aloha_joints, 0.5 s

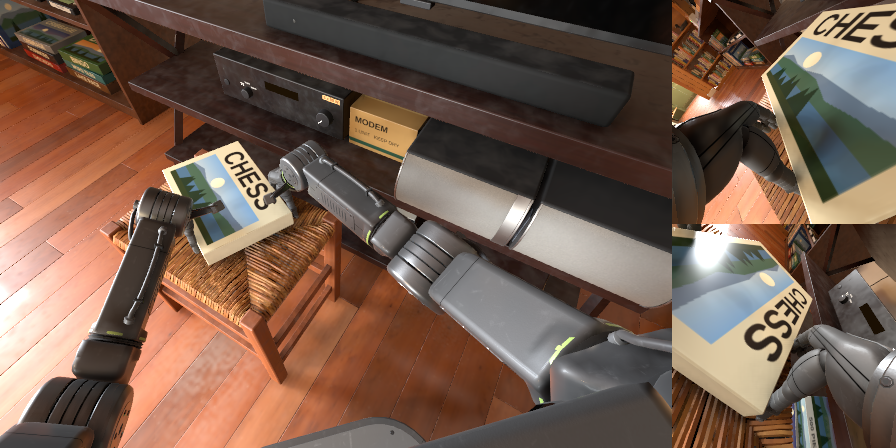R joints 48 1 -40 47 24 -51 8, 666 -25 312, -1 0 -100, 93 37 0, 81, tips 12 -10 103, 11 88 104, 2 89 105, -11 90 102, -24 88 86. L joints 31 10 -24 75 -4 -72 43, 623 185 312, 0 -1 -100, -93 -36 0, 81, tips 9 8 103, 13 -87 104, 3 -90 105, -11 -90 102, -24 -88 86. Torso joints 394. Camera 127 -17 916, 59 -14 -80, -24 -97 0
[0.534, 0.179, -0.415, 1.316, -0.068, -1.256, 0.754, 1.00, 0.009, 0.008, 0.103, 0.013, -0.087, 0.104, 0.003, -0.090, 0.105, -0.011, -0.090, 0.102, -0.024, -0.088, 0.086, 0.846, 0.010, -0.698, 0.820, 0.427, -0.894, 0.138, 1.00, 0.012, -0.010, 0.103, 0.011, 0.088, 0.104, 0.002, 0.089, 0.105, -0.011, 0.090, 0.102, -0.024, 0.088, 0.086, 0.394]

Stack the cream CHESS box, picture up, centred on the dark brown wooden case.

[0.538, 0.316, -0.509, 1.515, 0.151, -1.311, 0.621, 1.00, 0.020, 0.012, 0.103, 0.022, -0.090, 0.104, 0.003, -0.090, 0.105, -0.011, -0.090, 0.102, -0.024, -0.088, 0.086, 0.681, 0.192, -0.724, 1.364, 0.391, -1.155, 0.289, 1.00, 0.013, -0.010, 0.103, 0.024, 0.090, 0.104, 0.003, 0.090, 0.105, -0.011, 0.090, 0.102, -0.024, 0.088, 0.086, 0.394]
